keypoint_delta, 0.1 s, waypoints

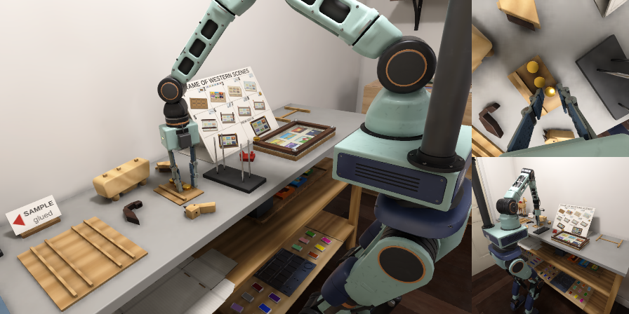R -177 446 825, 0 100 0, 88 0 48, 34. Base. Camera 477, -3 41 91, 100 6 0

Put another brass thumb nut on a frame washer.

R500499500531500516471500483 B500500500
